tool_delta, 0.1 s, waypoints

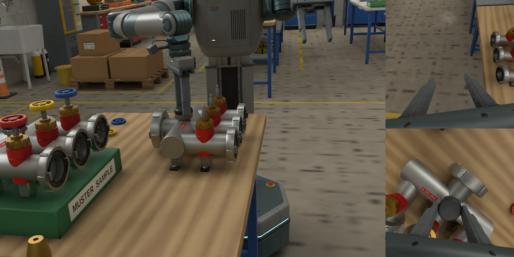R -53 374 1255, 0 100 0, -32 0 95, 55. L 390 202 1384, -2 79 -61, -100 0 4, 70. Base. Camera 513, -2 33 94, 100 6 0

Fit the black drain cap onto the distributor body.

R502501500500500504515 L500501500 B500500500
